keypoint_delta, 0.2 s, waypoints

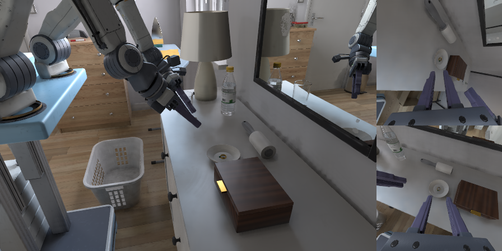R 2 292 587, 59 75 31, 46 0 -89, 36. L -4 336 739, 55 66 -52, 48 -75 -45, 20. Camera 466, -2 47 88, 100 3 0

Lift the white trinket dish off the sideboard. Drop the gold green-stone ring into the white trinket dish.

done
